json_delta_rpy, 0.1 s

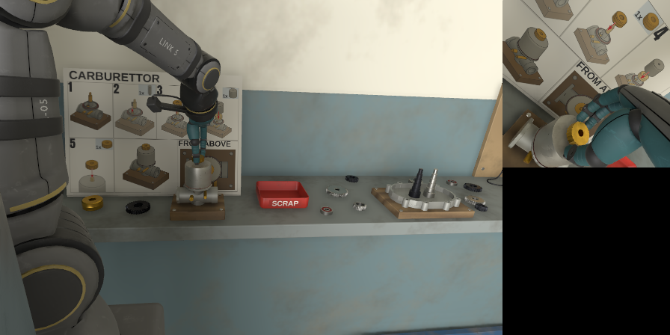R 446 -147 136, -2 0 -100, 99 -11 -2, 31, tips 13 18 104, 20 60 105, 5 61 105. Base. Camera -227 -163 376, 92 -14 -36, -13 -99 6

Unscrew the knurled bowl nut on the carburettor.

{"arm": {"position": {"x": -0.7, "y": 0.4, "z": 0.2}, "rotation": {"roll": 0.2, "pitch": 0.3, "yaw": -10.0}}}
